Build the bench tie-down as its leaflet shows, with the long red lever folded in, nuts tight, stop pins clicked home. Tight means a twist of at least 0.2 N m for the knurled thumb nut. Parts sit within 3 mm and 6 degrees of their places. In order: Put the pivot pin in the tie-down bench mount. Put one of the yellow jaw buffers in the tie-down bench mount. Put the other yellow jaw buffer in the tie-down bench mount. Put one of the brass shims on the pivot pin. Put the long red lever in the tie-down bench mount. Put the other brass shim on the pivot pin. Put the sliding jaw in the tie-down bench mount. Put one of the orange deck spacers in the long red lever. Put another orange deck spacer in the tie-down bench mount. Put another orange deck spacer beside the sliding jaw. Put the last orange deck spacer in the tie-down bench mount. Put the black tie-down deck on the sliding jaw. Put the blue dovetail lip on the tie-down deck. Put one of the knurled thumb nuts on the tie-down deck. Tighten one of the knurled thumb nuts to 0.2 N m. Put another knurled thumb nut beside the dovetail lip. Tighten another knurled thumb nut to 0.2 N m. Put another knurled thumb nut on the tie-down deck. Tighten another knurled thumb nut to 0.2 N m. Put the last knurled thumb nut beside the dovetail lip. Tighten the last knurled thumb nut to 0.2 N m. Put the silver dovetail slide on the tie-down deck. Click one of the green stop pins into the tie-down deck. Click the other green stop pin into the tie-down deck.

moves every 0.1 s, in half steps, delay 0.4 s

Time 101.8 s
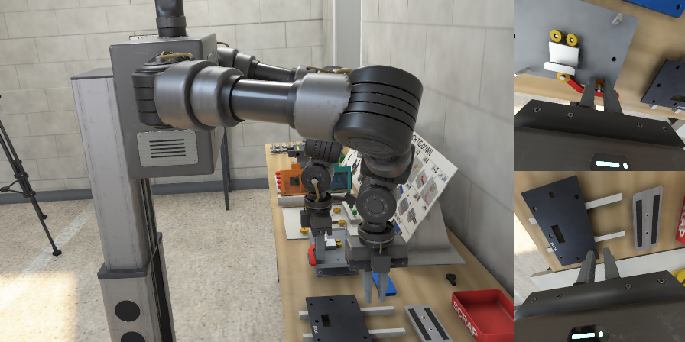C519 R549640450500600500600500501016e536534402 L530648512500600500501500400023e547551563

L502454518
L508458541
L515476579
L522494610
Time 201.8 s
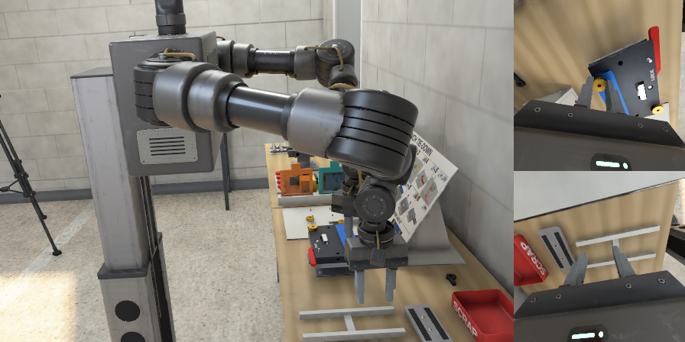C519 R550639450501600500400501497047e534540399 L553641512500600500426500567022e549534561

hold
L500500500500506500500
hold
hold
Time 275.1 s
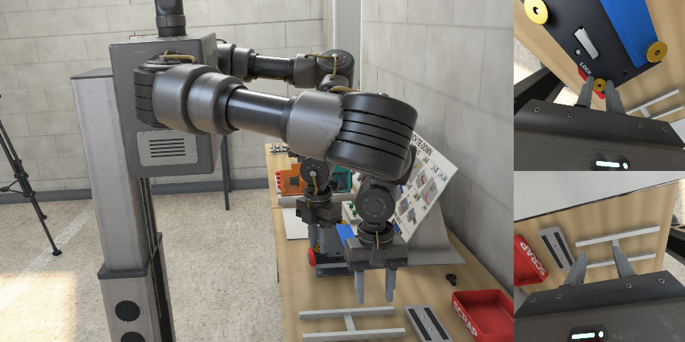C519 R549640449501600500400501497047e534541399 L530644512500600500559500419022e548541560

L500500502500614500500
L500500502500614500500e501500504
L500500502500614500500
L500500500500614500500e502506508
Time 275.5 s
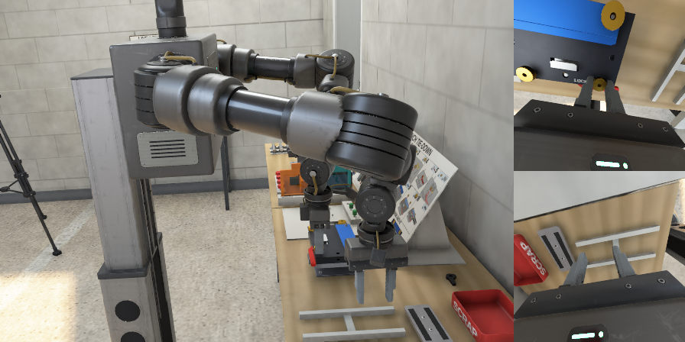C519 R549639449501600500400501497047e534541399 L530644512500600500485500401022e548541559

L500500500498612500500
L500500500498612500500e501502506
L500500500500614500500e501498504
L500500500500610500500
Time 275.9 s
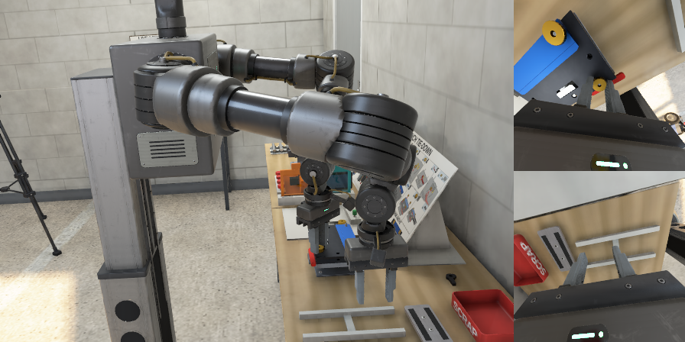C519 R549639449501600500400501497047e534541399 L530644512500600500419500441022e548541559

L500500500500588500500e501502506
L500500500500566500500e502508510
L500500500500552500500
L500500500500550500500
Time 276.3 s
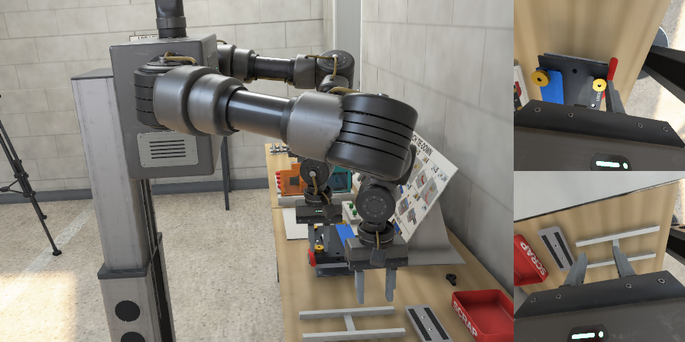C519 R549639450501600500400501497047e534541399 L530644512500600500401500515022e548541560

L500500500500548500500
L500500500500548500500e501500506
L500500500500550500500e500514508
L500500500500550500500
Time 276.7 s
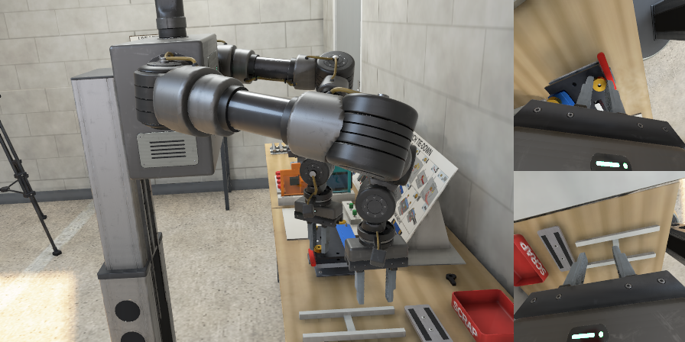C519 R550640450501600500400501497047e534541399 L530644512500600500422500562022e548542560

L500500500500550500500
L500500500500546500500
L500500500500532500500
hold
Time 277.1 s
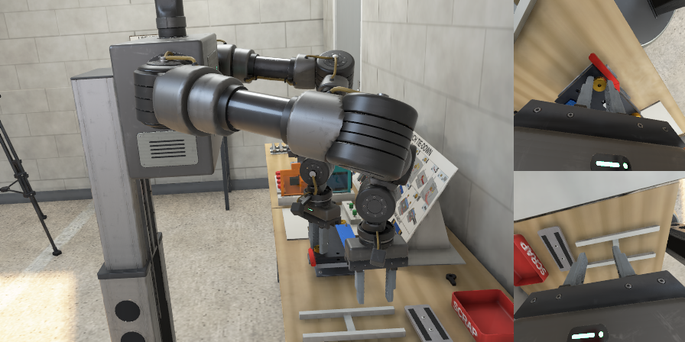C519 R550639449501600500400501497047e534541399 L530644512500600500446500584022e548542560

hold
hold
L500500500500504500510
L500500500500502500509
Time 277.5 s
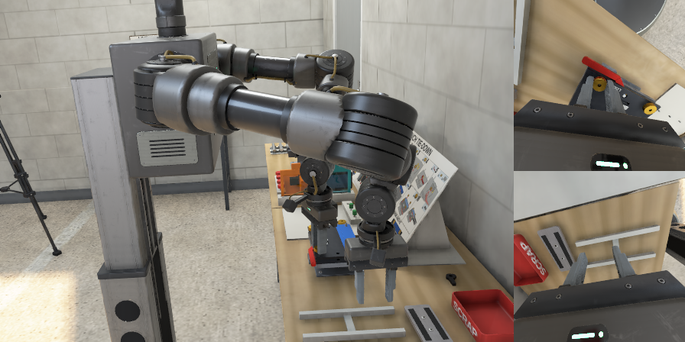C519 R549639450501600500400501497047e534541399 L530644512500600500472500596022e548541559

L500500500500502500500
hold
L499490502
L499474504
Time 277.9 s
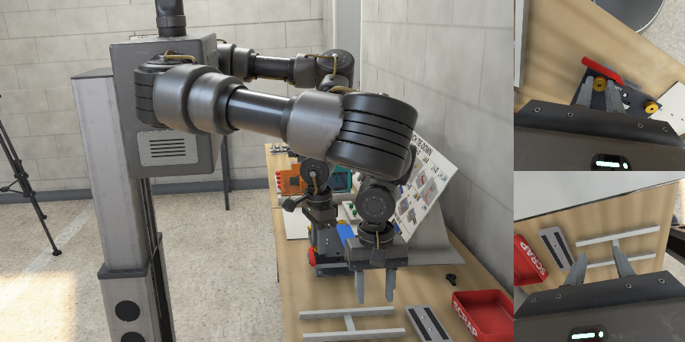C519 R549639450501600500400501497047e534541399 L530644512500600500474500597030e548541559

L507470519500484500500
L516480541500458500500
L525492562500436500500
L528500574500426500500
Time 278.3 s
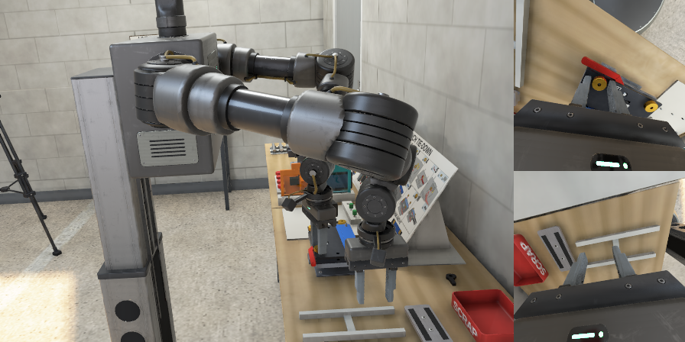C519 R550639450501600500400501497047e534541399 L530643512500600500475500597031e548540559

L528502576500422500500
L528502576500422500500
L530500575500422500500
L528502576500424500500
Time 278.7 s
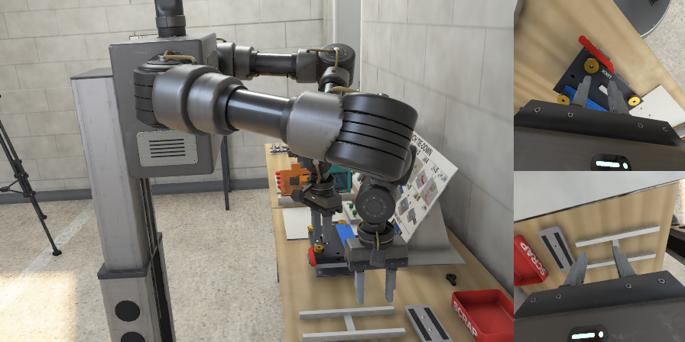C519 R549639449501600500400501497047e534541399 L533639521500600500446500584031e550538568

L528504576500424500500
L528508576500424500500
L528514576500424500500
L530518575500422500500e485508574
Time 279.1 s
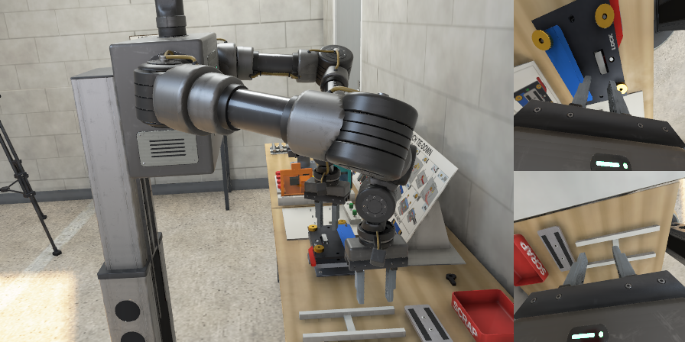C519 R549639449501600500400501497047e534541399 L539639536500600500410500544031e551539585

L530522573500424500500e482512570
L530524573500424500500
L528526576500424500500
L528526576500424500500
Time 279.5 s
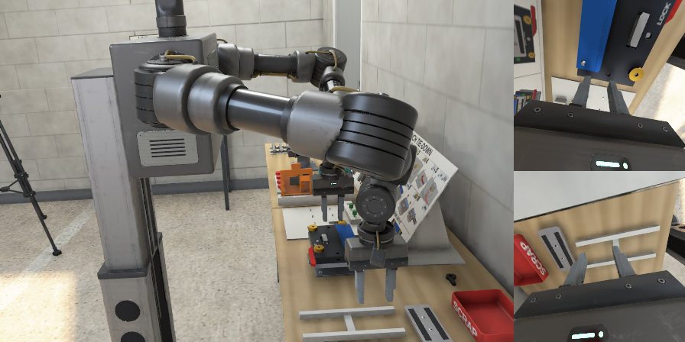C519 R550639450501600500400501497047e534541399 L545642551500600500400500492031e549542602

L528524574502424500500
L527524570502428500500
L522520558500442500500
L516514541500458500500
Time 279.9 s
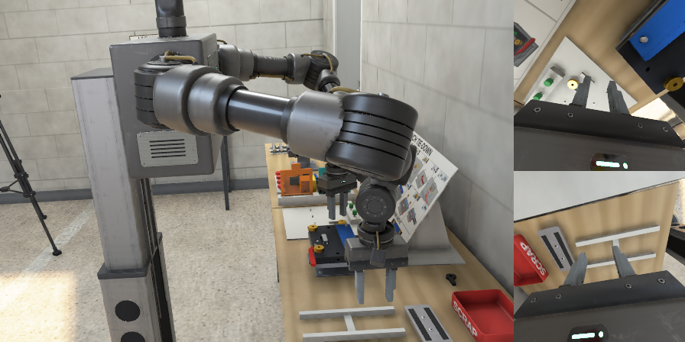C519 R550639450501600500400501497047e534541399 L551646566500600500418500443031e545545616

L509506522500476498500
hold
L500500502500498500500
L500500498
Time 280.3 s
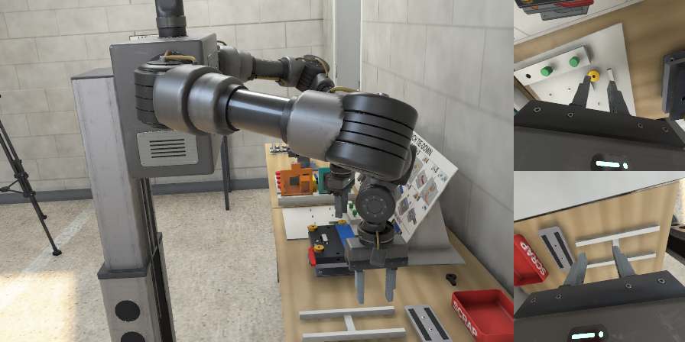C519 R550639450501600500400501497047e534541399 L556651579499600500452500412031e540549627

hold
hold
hold
L498508500500492500500
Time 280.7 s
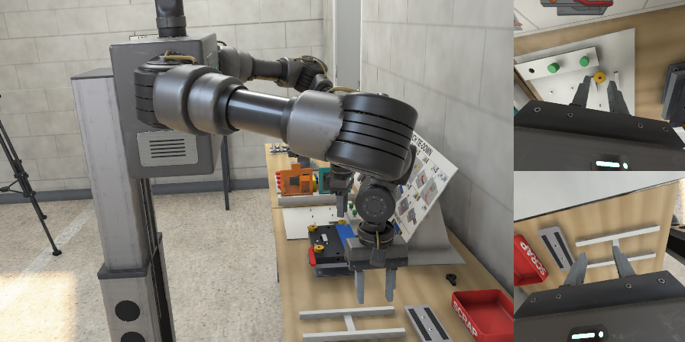C519 R549639450501600500400501497047e534541399 L557651581500600500459500409031e538549629

L498516499500486500500
L500526498500486500500
L502528500
L500526500500496500500
L498518500
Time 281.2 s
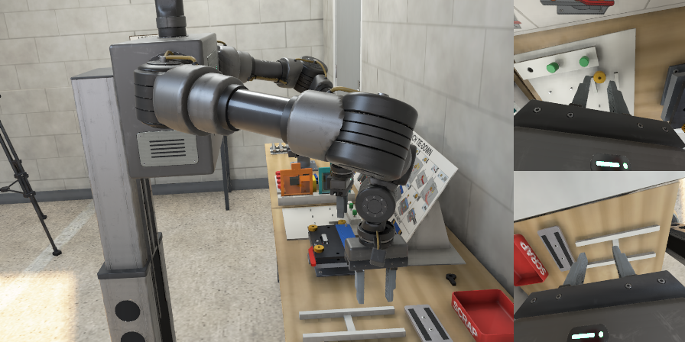C519 R549639450501600500400501497047e534541399 L557653581500600500462500408031e538550629

hold
hold
L500500500
hold
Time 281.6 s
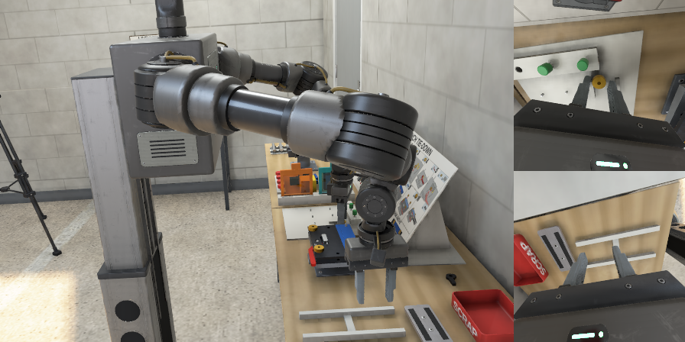C519 R550639450501600500400501497047e534541399 L557658581499600500467500406031e538554628

hold
L500500500500500500469
hold
hold
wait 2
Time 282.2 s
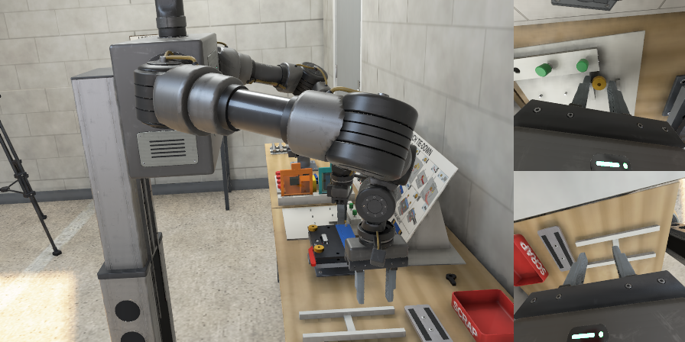C519 R550639450501600500400501497047e534541399 L557658581500600500467500406031e538555627

hold
L500484498e504482501
L499468494500496500500
L499460478500474500500
L495464462500450500500
L496466448502434500500
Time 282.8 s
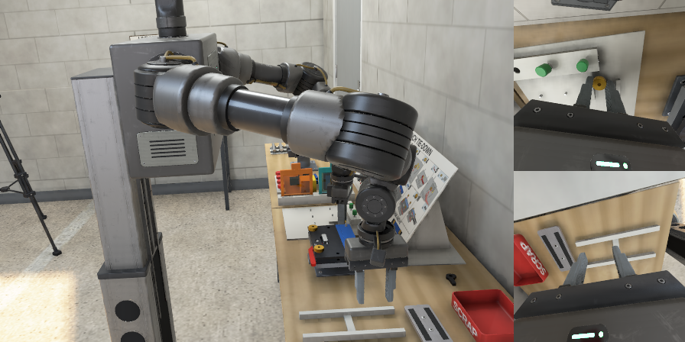C519 R550639450501600500400501497047e534541399 L557658581500600500467500406023e538555627

L495468444502430500500
L494470442500428500500
L492470442500428500500e519494458
L492470442500428500500e525476449
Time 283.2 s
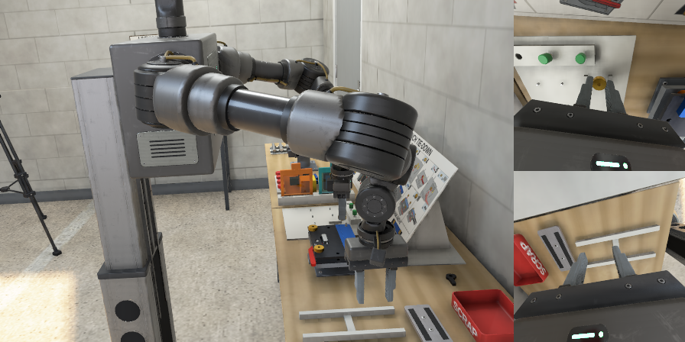C519 R549639450501600500400501497047e534541399 L556652577500600500483500401023e539551626

L494470442500428500500e525468449
L495470444500428502500e523466449
L494470442500428502500e520474446
L493472444500430500500e518472446
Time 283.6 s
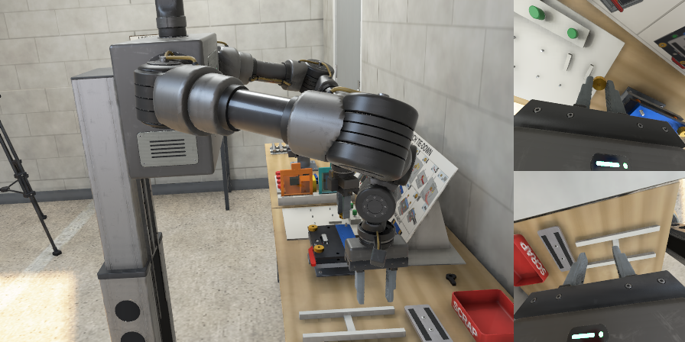C519 R550640450501600500400501497047e534541399 L555646565500600500532500405023e543551619

L493476444500430500500e516474445
L495484452500438500500e511486452
L497494460500448500500
L496504474500468500500
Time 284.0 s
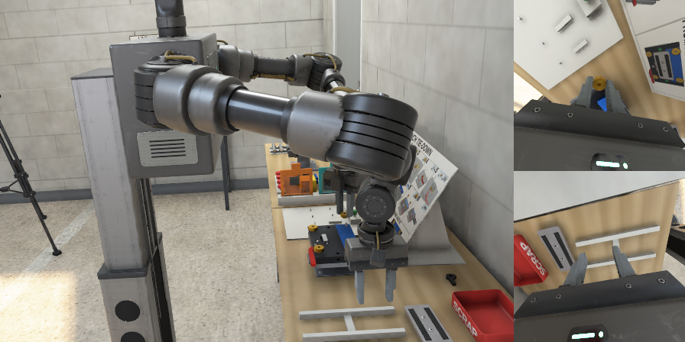C519 R549640450501600500400501497047e534541399 L554640554500600500573500432023e547545608

L498508490500486500500
hold
hold
hold
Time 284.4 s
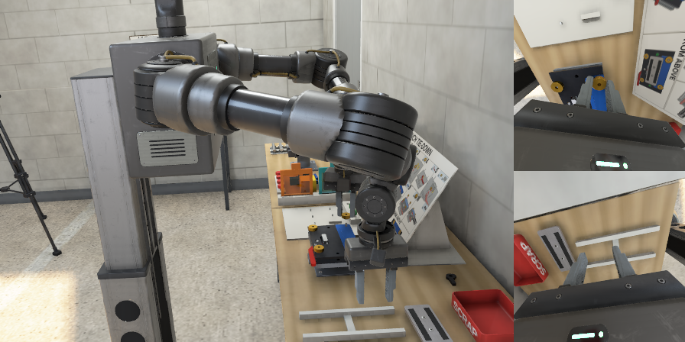C519 R549639449501600500400501497047e534541399 L553636544500600500595500469023e550542598

hold
hold
L500502500500498500500
L500506500
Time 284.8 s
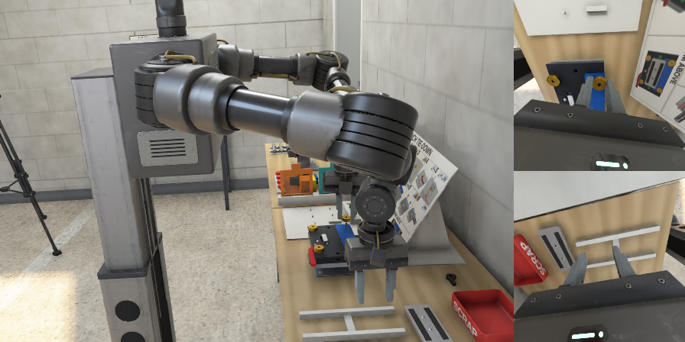C519 R550639450501600500400501497047e534541399 L553637543500600500597500475023e550543597

L500508500
L500510500
L500510500
L500510500
hold
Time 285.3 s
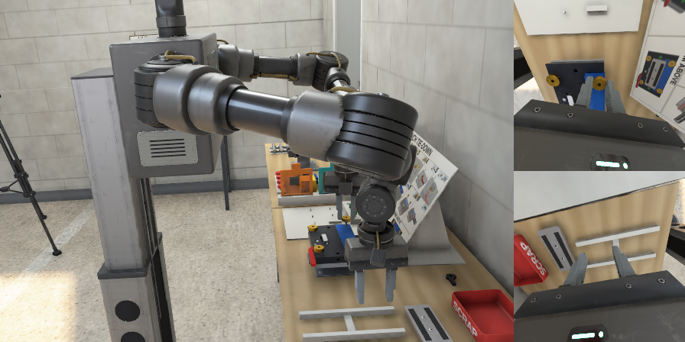C519 R550639450501600500400501497047e534541399 L553638543500600500597500475023e550544597

L500500500
hold
hold
hold
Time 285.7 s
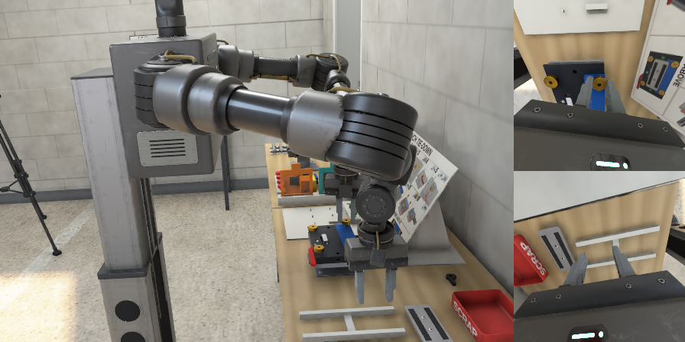C519 R549639449501600500400501497047e534541399 L553640542500600500597500475023e550545597

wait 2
L500500502500542500500
L500502502500584500500
L500502500500606500500
L502502500500608500500
L502502500500608500500e504474491
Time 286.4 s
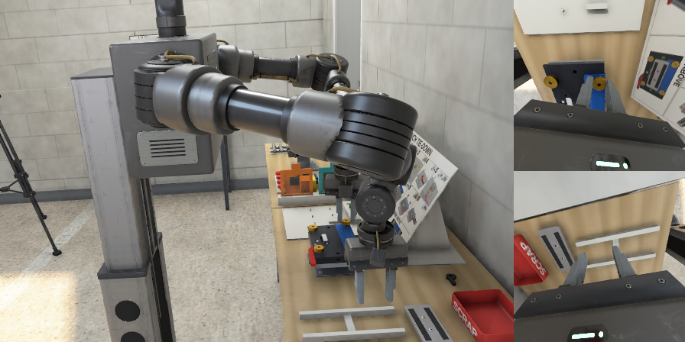C519 R549639450501600500400501497047e534541399 L553640542500600500597500475023e550545597

L500502500500608500500
L500502500500608500500
L500502500500608500500
L500502500500610500500e503476485
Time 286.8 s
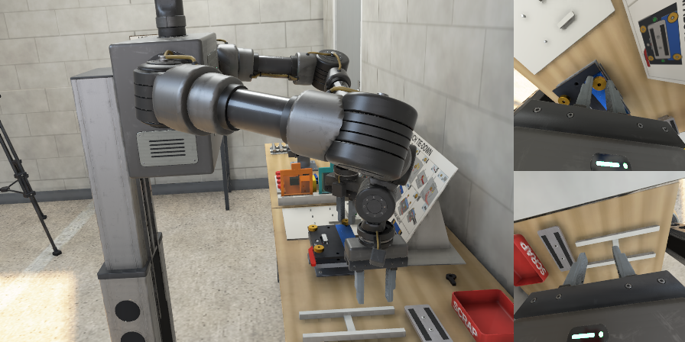C519 R549639450501600500400501497047e534541399 L553640542500600500563500422023e550542596

L500502500500610500500
L500502500500608500500
L500502500500606500500
L500502500500608500500
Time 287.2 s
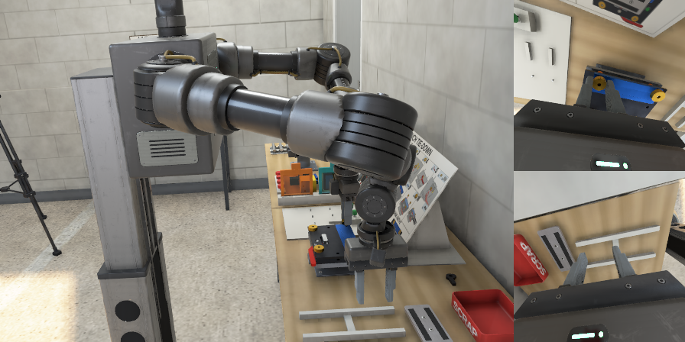C519 R549639449501600500400501497047e534541399 L553640542500600500494500400023e551538593

Re500502500 L500502500500610500500e501494496
L500502500500608500500
L498502500500608500500e501502498
L498502500500608500500e501502498
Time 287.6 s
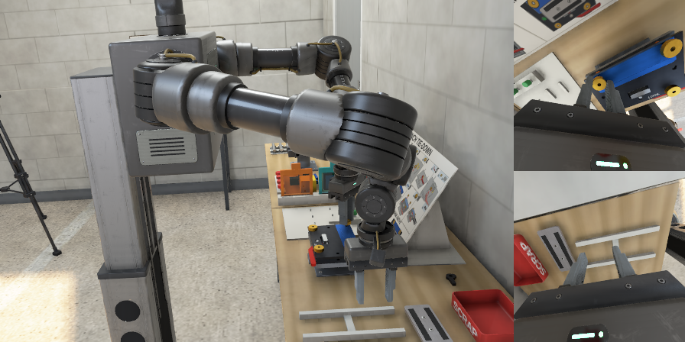C519 R549640450501600500400501497047e534541399 L553640542500600500428500431023e551533590

L498502500500608500500
L498502500500608500500e500506502
L498502500500608502500
L498502500500608502500
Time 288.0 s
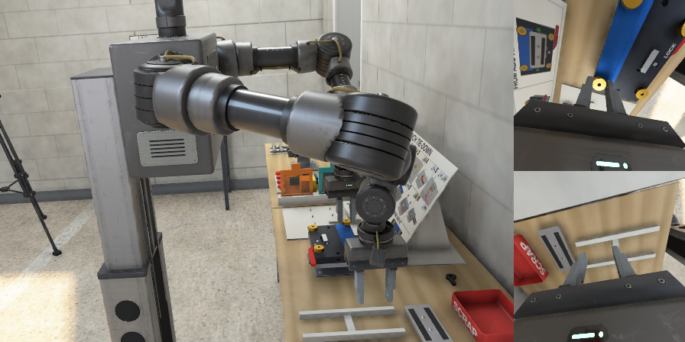C519 R549639450501600500400501497047e534541399 L553640542500600500400500499023e551532589

L498502500500602500500
L498502500500566500500
hold
L498502500500506502500
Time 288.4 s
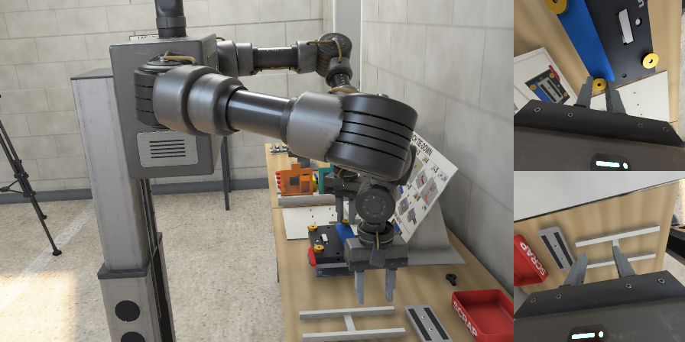C519 R549640450501600500400501497047e534541399 L552640542500600500426500567023e551532589

hold
hold
hold
L500500500500500500500
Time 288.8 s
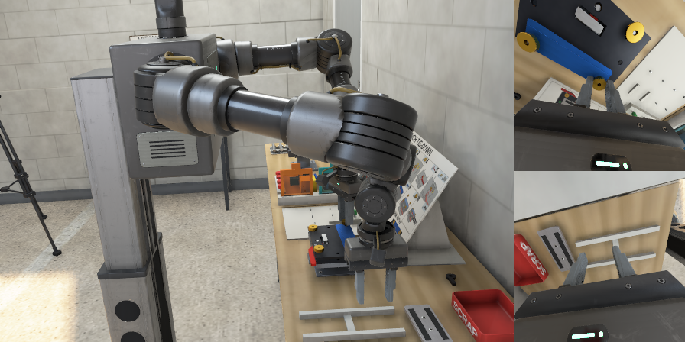C519 R549639449501600500400501497047e534541399 L552640542500600500466500594023e551529588

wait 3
L500500500500500500510
L500500500500500500508
hold
hold
L500500500500482500500
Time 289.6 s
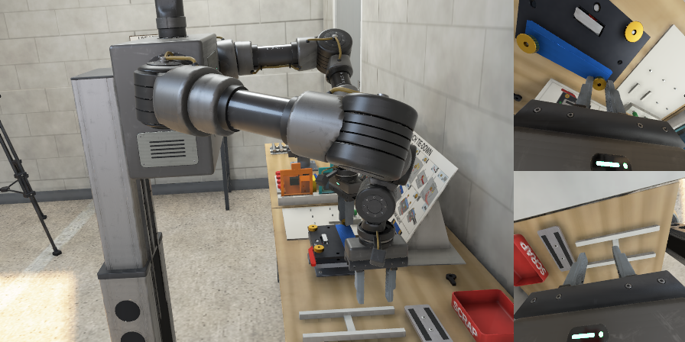C519 R549639450501600500400501497047e534541399 L552640542500600500467500594023e551529588

L500504500500442500500
L500506500500406500500
L500504500500388500500
L502500500500386500500
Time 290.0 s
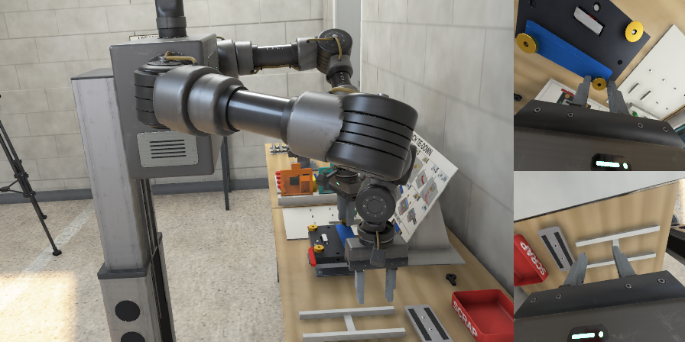C519 R550639450501600500400501497047e534541399 L552640542500600500466500594031e551529588

L500500500500386500500
L500500500500388500500
L500500500500388500500e498522509
L500500500500388500500
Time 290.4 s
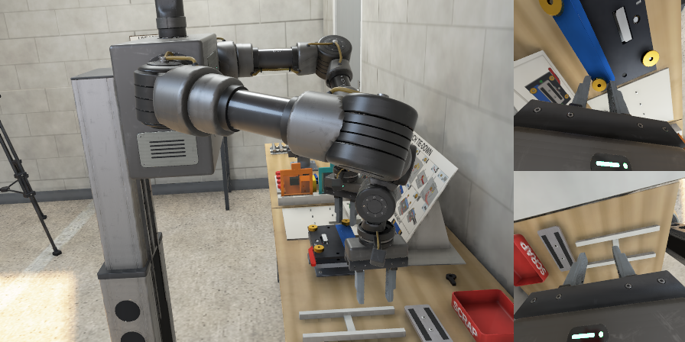C519 R550639450501600500400501497047e534541398 L552641542500600500417500555031e551533590

L500500502502388500500
L500500500500386500500
L500500500500386500500
L500500502500386500500e497520505
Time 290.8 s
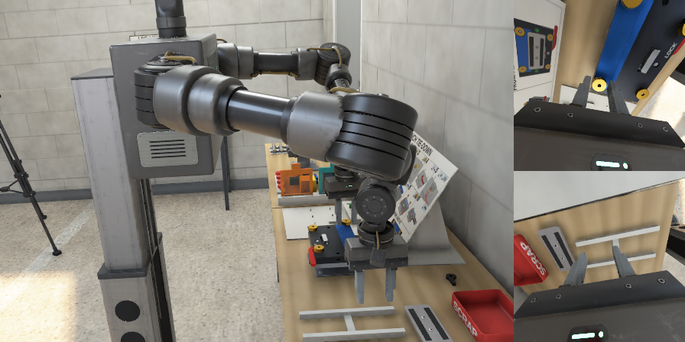C519 R549639450501600500400501497047e534541398 L553641542500600500402500481031e551538593

L500500502502386500500
L500500500502386500500
L500500500500386500500e499510502
L498502500500388500500e500500500
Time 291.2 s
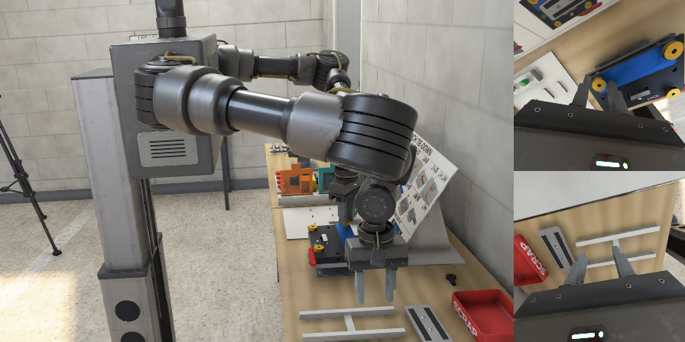C519 R550639450501600500400501497047e534541399 L553641542500600500444499417031e550543596

L500500502500386500500
L498500500500386500500e501496496
L498500500500386500500
L500498500500386500500e501498496
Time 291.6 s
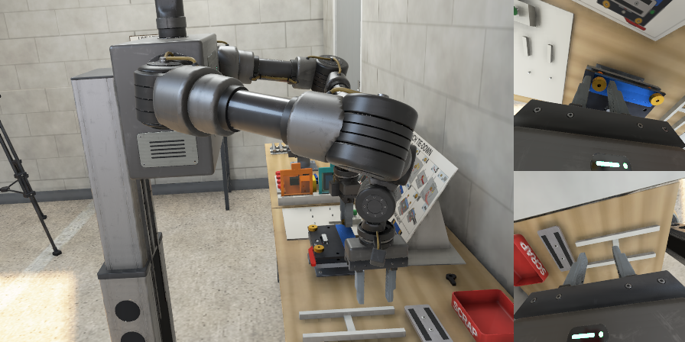C519 R549640450501600500400501497047e534541399 L553641542500600500519500402031e549547597

L500500500500386500500e501492498
L500498500500388500500
L498500500500388500500e500504498
L498502500500386500500e500500500
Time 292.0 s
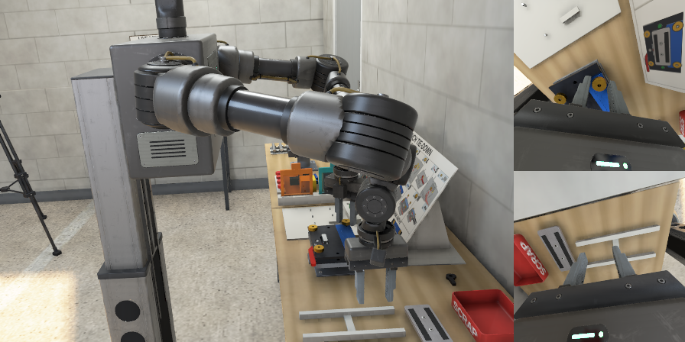C519 R549639450501600500400501497047e534541398 L553641542500600500583500444031e550546597

L500500500500386500500
L500500500500404500500
L500500500500442502500
hold
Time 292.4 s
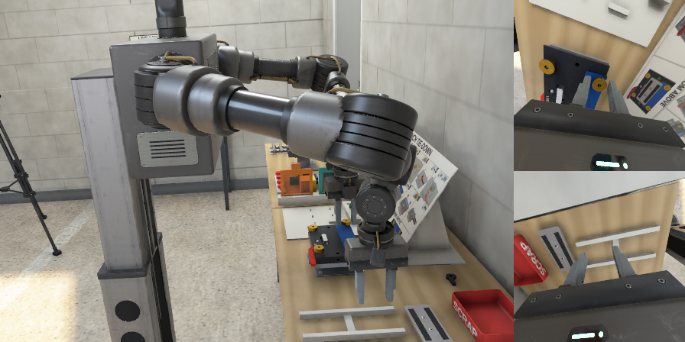C519 R549639450501600500400501497047e534541399 L553641542500600500598500519031e549546597

hold
hold
L498500500500500500469
hold
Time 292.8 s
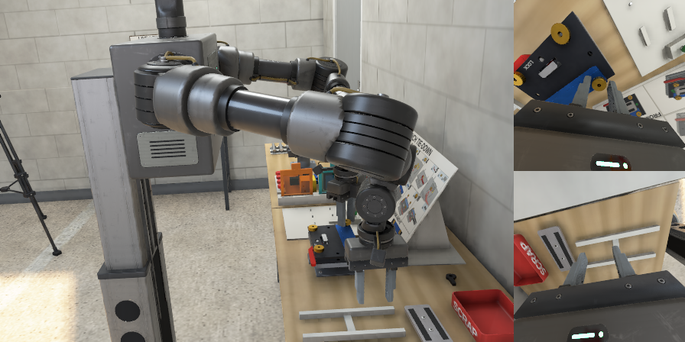C519 R550639450501600500400501497047e534541399 L553641542500600500574500568031e549548597

hold
hold
hold
hold
L500500500500518500500e502490500
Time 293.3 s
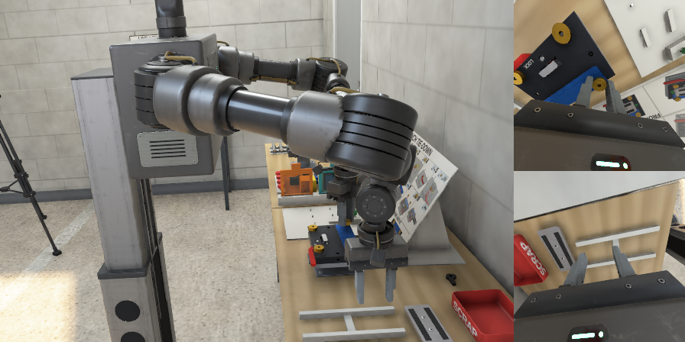C519 R549639450501600500400501497047e534541399 L553641542500600500574500568024e549548597

L500500500500558498500
L500500500500594498500
L500500500500612500500e504476493
L500500500500614500500
L500500500500616500500
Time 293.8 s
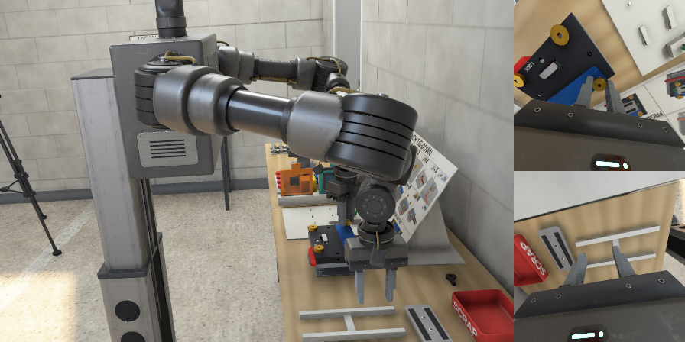C519 R549639450501600500400501497047e534541399 L553641542500600500579500561023e549548597

L500500500500616500500e505474485
L500500500500614500500
L500500500500614500500
L500500500500614498500
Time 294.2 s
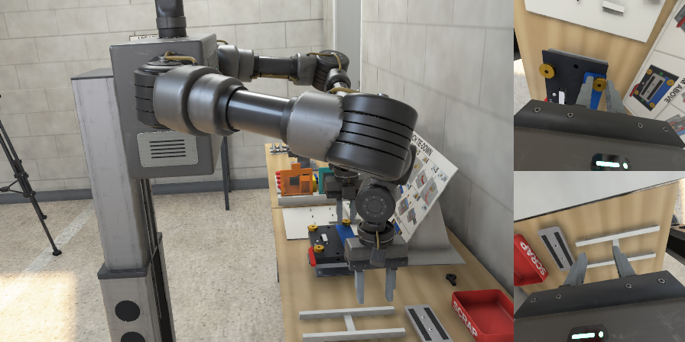C519 R549639450501600500400501497047e534541399 L553641542500600500600500490023e550543596

L500500500500616498500e503474485
L500500500500616498500
L500500500500614500500
L500498500500614500500
